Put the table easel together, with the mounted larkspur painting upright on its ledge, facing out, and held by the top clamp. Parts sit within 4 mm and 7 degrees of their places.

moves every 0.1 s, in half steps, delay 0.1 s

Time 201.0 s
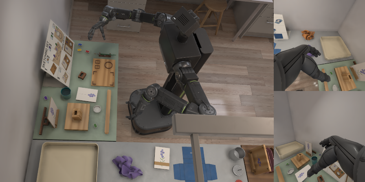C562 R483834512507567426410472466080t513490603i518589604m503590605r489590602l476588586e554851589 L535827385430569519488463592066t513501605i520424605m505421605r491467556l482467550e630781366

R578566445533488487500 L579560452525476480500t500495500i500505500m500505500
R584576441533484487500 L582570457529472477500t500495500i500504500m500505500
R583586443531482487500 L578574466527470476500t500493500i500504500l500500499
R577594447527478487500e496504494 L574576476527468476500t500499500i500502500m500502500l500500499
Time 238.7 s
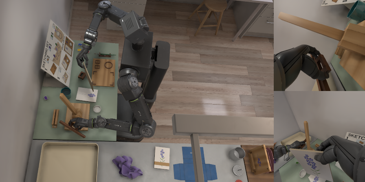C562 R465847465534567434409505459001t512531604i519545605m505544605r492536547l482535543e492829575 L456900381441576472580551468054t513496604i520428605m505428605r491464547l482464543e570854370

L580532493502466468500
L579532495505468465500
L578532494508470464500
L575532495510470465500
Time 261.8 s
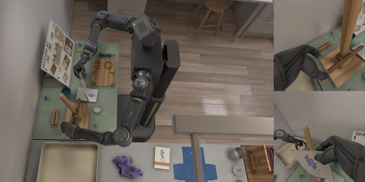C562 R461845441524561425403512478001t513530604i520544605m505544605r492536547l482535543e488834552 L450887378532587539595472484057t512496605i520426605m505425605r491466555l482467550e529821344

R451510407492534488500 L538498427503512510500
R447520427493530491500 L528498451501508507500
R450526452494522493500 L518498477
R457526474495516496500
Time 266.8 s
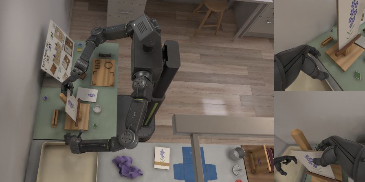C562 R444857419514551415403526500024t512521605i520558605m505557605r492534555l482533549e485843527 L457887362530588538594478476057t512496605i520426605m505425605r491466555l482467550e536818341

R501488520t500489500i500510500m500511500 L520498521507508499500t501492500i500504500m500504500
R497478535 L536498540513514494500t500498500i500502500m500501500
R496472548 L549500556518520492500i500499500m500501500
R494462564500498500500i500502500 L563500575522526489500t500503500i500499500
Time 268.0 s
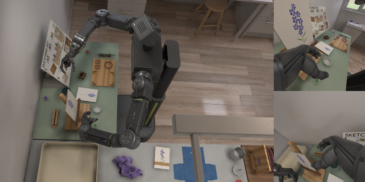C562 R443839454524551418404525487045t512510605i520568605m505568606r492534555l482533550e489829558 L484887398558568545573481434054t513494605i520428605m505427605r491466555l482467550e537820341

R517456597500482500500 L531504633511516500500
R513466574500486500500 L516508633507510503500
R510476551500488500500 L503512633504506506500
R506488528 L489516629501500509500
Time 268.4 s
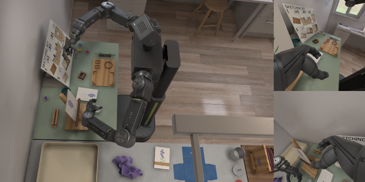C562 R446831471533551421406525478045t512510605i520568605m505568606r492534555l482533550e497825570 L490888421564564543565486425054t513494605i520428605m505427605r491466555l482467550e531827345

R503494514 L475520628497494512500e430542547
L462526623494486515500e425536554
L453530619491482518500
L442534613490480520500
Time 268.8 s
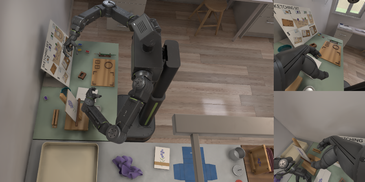C562 R446829475535551422407525475045t512510605i520568605m505568606r492534555l482533550e498824572 L486892444560568543567488426054t513494605i520428605m505427605r491466555l482467550e519835353

L436536608489476522500
L429540603487474521500
L424542599485472522500
L418546592485470522500
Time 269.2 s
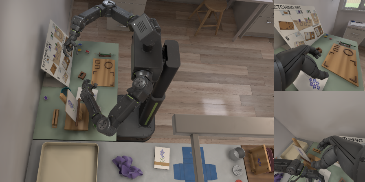C562 R446829475535551422407525475045t512510605i520568605m505568606r492534555l482533550e498824572 L475899463546576545576491436054t513494605i520428605m505427605r491466555l482467550e506840365

L418548588485468522500
L421546578485468522500
L430542569486472520500
L445532551489478517500
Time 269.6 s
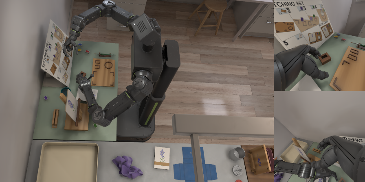C562 R446829475535551422407525475045t512510605i520568605m505568606r492534555l482533550e498824572 L460908479530585544587495451054t513494605i520428605m505427605r491466555l482467550e499850382

L460524536493484512500
L478512517
L491504507499494504500
L498500499
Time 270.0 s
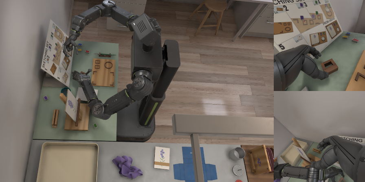C562 R446829476535551422407525475045t512510605i520568605m505568606r492534555l482533550e498824572 L452913486519589542591499460054t513494605i520428605m505427605r491466555l482467550e498856393

L501500498499498502500
hold
hold
hold
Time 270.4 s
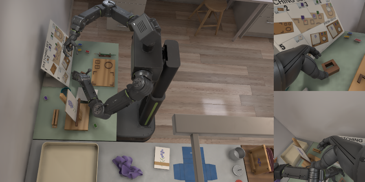C562 R446829475535551422407525475045t512510605i520568605m505568606r492534555l482533550e498824572 L451913486518589542592500461054t513494605i520428605m505427605r491466555l482467550e499856394

hold
R504498495
L503500497
R504500495
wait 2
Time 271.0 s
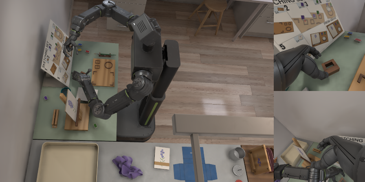C562 R446829475535551422407525475045t512510605i520568605m505568606r492534555l482533550e498824572 L451913486518589542592500461054t513494605i520428605m505427605r491466555l482467550e499857393

hold
L503508503
L504518506
L507530509
L506540511
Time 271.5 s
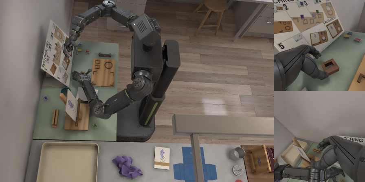C562 R447829475535551422407525475045t512510605i520568605m505568606r492534555l482533550e498824572 L451915487518589542592500461054t513494605i520428605m505427605r491466555l482467550e499857394

L507542514
L507538514
L507528509
L506520507
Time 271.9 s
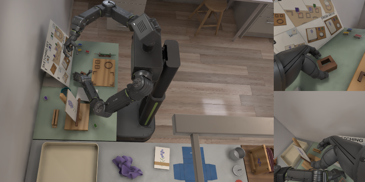C562 R447829475535551422407525475045t512510605i520568605m505568606r492534555l482533550e498824572 L452922489518589542592500461054t513494605i520428605m505427605r491466555l482467550e501860398

hold
hold
hold
hold
Lt500495500i500505500m500505500
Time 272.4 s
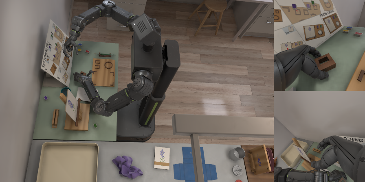C562 R447829475535551422407525475045t512510605i520568605m505568606r492534555l482533550e498824572 L453925490518589542592500461054t513494605i520428605m505427605r491466555l482467550e502862400

hold
Li500505500m500505500
Lt500496500i500505500m500505500
Lt500496500i500505500m500505500
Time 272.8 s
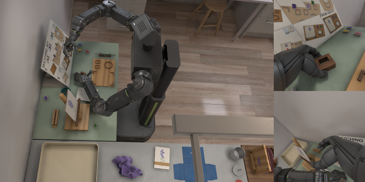C562 R447829475535551422407525475045t512510605i520568605m505568606r492534555l482533550e498824572 L453924490518589542592500461044t513489605i520433605m505432605r491466555l482467550e502862400

Lt500496500i500505500m500505500
Lt500501500i500499500m500502500
Lt500495500i500502500
Lt501488498i500504499m500504499r500500498l501499498
Lt501483497i500507499m500506498
Lt501485497r500500498
Lt500485498i499509499m500509498r500500498l500500498
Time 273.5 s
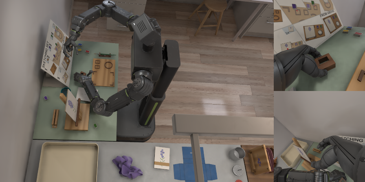C562 R447829475535551422407525475045t512510605i520568605m505568606r492534555l482533550e498824572 L453924490518589542592500461038t513487604i520436605m505436605r491466553l482467548e502862400

Lr500500498
Lr500500498l500500498
Lt501484497r500500498l500500498
hold
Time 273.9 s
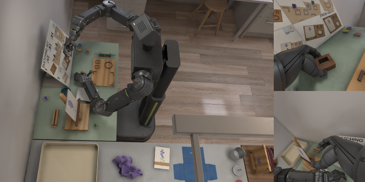C562 R447829475535551422407525475045t512510605i520568605m505568606r492534555l482533550e498824572 L453924490518589542592500461037t512487605i520437605m506437605r492466550l482466545e502862400

L501494498m499507498r500499498l500499498
L501486496
L500468494499502502500
L499448491501502503500t502484497r500499498l500499499e484476474
L496426483501506507500
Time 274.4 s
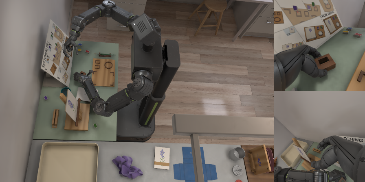C562 R446829475535551422407525475045t512510605i520568605m505568606r492534555l482533550e498824572 L453922490517589542592500461037t512487605i520437605m505437605r492465549l482466544e501861399

L494406476503508510500
L494392467502512516500
L490380460503516519500
R503498497 L489376452504516521500
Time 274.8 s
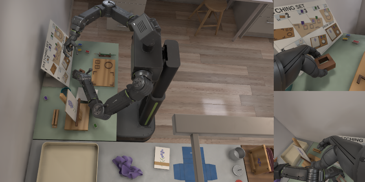C562 R446829475535551422407525474045t512510605i520568605m505568606r492534555l482533550e498824572 L451907486514590542590506457037t513487605i520437605m505437605r492464547l481465543e498855391

L487376445505516519500e486424428
L486378438504512517500
L484380433503510514500
L482382431503506510500
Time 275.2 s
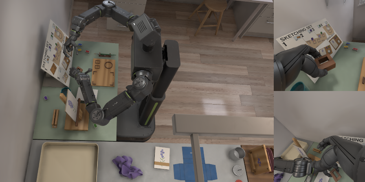C562 R447829475535551422407525474045t512510605i520568605m505568606r492534555l482533550e498824572 L448886477506590543584518450037t513487605i520437605m505437605r492464547l481465543e497843378

L483382429501504507500
L483384424500502504500
L482386422
L481390419500498500500t500484497e524424449
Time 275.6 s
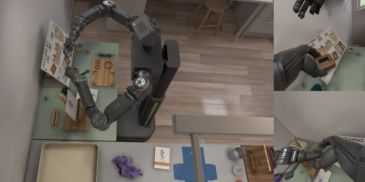C562 R447829475535551422407525474045t512510605i520568605m505568606r492534555l482533550e498824572 L445865465502590543582523448037t513487605i520437605m505437605r492464547l481465543e498829367

L480392415501494498500e529430454
L481394413499492497500
L480396410499490493500
L479400406497486490500
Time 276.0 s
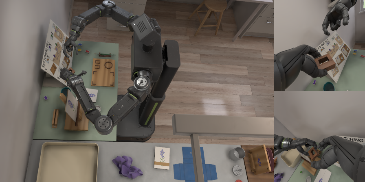C562 R447829475535551422407525474045t512510605i520568605m505568606r492534555l482533550e498824572 L441846450501590543584523450037t513487605i520437605m505437605r492464547l481465543e504817358

R502498501 L478404403499482487500
L481412402498478482500
L482420400497476480500
L483434403497472475500
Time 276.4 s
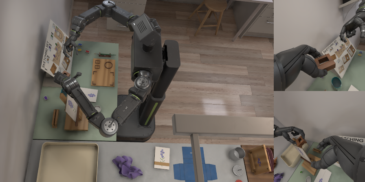C562 R446829475535551422407525475045t512510605i520568605m505568606r492534555l482533550e498824572 L437830433504590543590516459037t513487605i520437605m505437605r492464547l481465543e509809353

L485450408498468473500
L488468418497466471500e505472498
L492484428497464469500
L496500440497466471500
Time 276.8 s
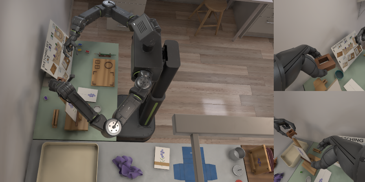C562 R446829474535551422407525475045t512510605i520568605m505568606r492534555l482533550e498824572 L435820416510590543597501475037t512487605i520437605m505437605r492464547l481465543e512805351

L498514450498468473500
L502526462499474476500
L506532474498480482500
L508532486498488488500
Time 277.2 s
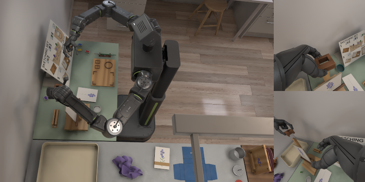C562 R446829475535551422407525475045t512510605i520568605m505568606r492534555l482533550e498824572 L434822407517588545598483495037t512487605i520437605m505437605r492464547l481465543e513803350

L507526494
L507518499499498497500
L504508500
hold
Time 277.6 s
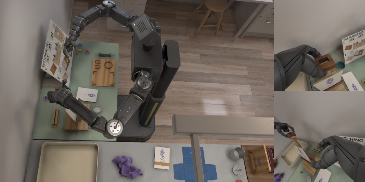C562 R446829474535551422407525475045t512510605i520568605m505568606r492534555l482533550e498824572 L435828405520587545598478500037t512487605i520437605m505437605r492464547l481465543e514804349

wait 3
L503498503
hold
L503498503
hold
hold
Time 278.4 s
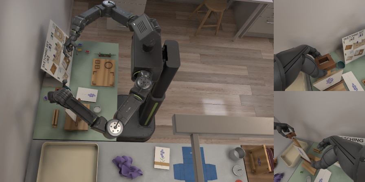C562 R446829474535551422407525475045t512510605i520568605m505568606r492534555l482533550e498824572 L435828405520587545598478500037t512487605i520437605m505437605r492464547l481465543e514804350

L504500501500498500500
L506502502502498501500
L508510501503498499500
L508516501
L509522499
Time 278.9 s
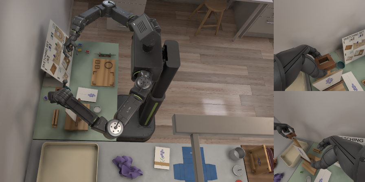C562 R446829475535551422407525475045t512510605i520568605m505568606r492534555l482533550e498824572 L435828405519587546598478501037t512487605i520437605m505437605r492464547l481465543e514805349

L508524501502500501500
L510526502
L510530502
L513536501
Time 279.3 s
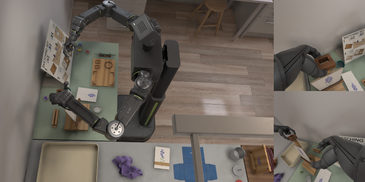C562 R446829474535551422407525475045t512510605i520568605m505568606r492534555l482533550e498824572 L436833405519586547597478501037t512487605i520437605m505437605r492464547l481465543e516806348

L513542501
L514546501
L513546501
L513544501
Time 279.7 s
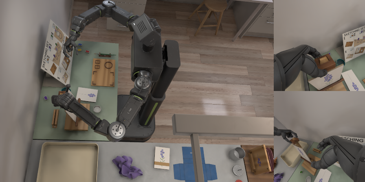C562 R446829474535551422407525475045t512510605i520568605m505568606r492534555l482533550e498824572 L438840405519586547598478501037t512487605i520437605m505437605r492464547l481465543e518808347

L513540501
L510534502
L510528502
L508520501
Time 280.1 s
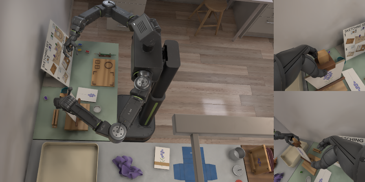C562 R446829474535551422407525475045t512510605i520568605m505568606r492534555l482533550e498824572 L440848405519586547597478501037t512487605i520437605m505437605r492464547l481465543e520811346

L506512500
L504506501
hold
hold
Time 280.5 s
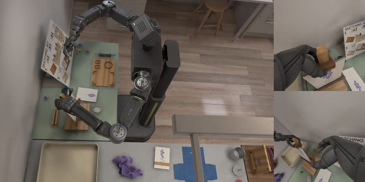C562 R446829474535551422407525475045t512510605i520568605m505568606r492534555l482533550e498824572 L441851405519586547598478501037t513487605i520437605m505437605r492464547l481465543e521811346

Lt501492499i500504499m500504499
Lt500501500i500501500m500501500
Li500499500m500499500
Lt500501500i500498500m500498500
Lt500501500i500497500m500497500
Lt500502500i500497500m500497500
Lt500506500i500493500m500493500r500500502l501502502
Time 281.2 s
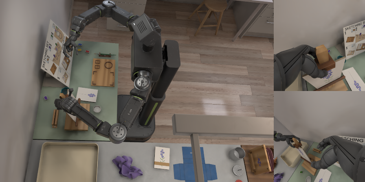C562 R446829474535551422407525475045t512510605i520568605m505568606r492534555l482533550e498824572 L441851405519586547597478501043t513489605i520434605m505434605r492464547l481465543e521812346

Lt500505500r500501503l500501502
Lt500503500r500502506l500502505
Ll500500503
L502496501r500500503l500500502
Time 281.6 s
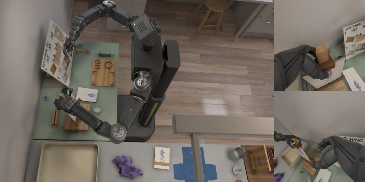C562 R446829474535551422407525475045t512510605i520568605m505568606r492534555l482533550e498824572 L441851405519586547597478501054t513494605i520428605m505428605r492466552l482467546e521812346

Lr500500502l500500501
Lr500500502l500500501
Ll501501503
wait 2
L501492498t500506500i500494500m500494500e495492502
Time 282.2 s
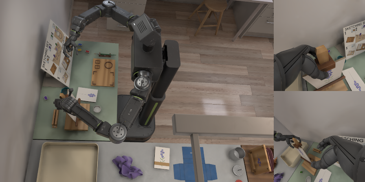C562 R446829474535551422407525475045t512510605i520568605m505568606r492534555l482533550e498824572 L441851405519586547597478501054t513494605i520427605m505427605r492466555l482467550e521811346

L500484494t500511500i500489500m500488500
L497472486t500515499i500486499m500484500
L496462477i500490499
L498452461i500495499
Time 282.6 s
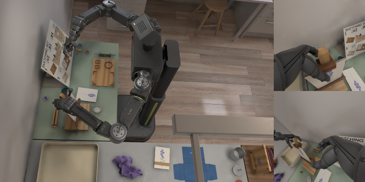C562 R446829474535551422407525475045t512510605i520568605m505568606r492534555l482533550e498824572 L440848404519586547598478501076t513505605i520416605m505416606r492466555l482468550e521810346

L504448446
L515450431
L524456419
L529462417
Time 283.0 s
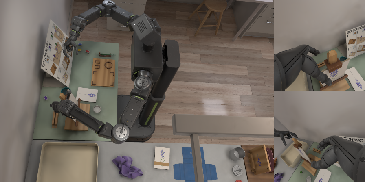C562 R446829475535551422407525475045t512510605i520568605m505568606r492534555l482533550e498824572 L440840395519586547598478501080t513510603i520412605m505410605r492466555l482468550e524808344

L528470423
L524478441
L517486457
hold
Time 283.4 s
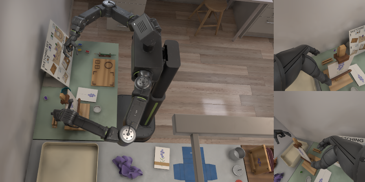C562 R447829474535551422407525475045t512510605i520568605m505568606r492534555l482533550e498824572 L445835381519586547598478501080t513510603i520413605m505410605r492466555l482468550e531807342

L506496491
hold
hold
hold
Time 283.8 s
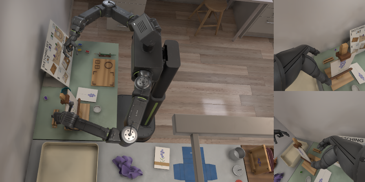C562 R446829474535551422407525475045t512510605i520568605m505568606r492534555l482533550e498824572 L446834378519586547598478501080t513510603i520413605m505410605r492466555l482468550e533806341

hold
hold
hold
hold
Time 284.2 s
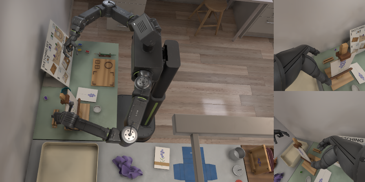C562 R447829474535551422407525475045t512510605i520568605m505568606r492534555l482533550e498824572 L446834378519586547597478501080t513510603i520413605m505410605r492466555l482468550e533806341

hold
hold
hold
hold
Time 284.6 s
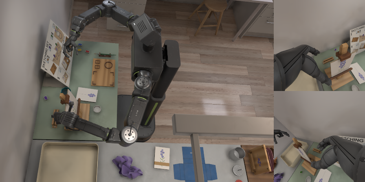C562 R446829474535551422407525475045t512510605i520568605m505568606r492534555l482533550e498824572 L446834378519586547597478501080t513510603i520413605m505410605r492466555l482468550e533806341

done
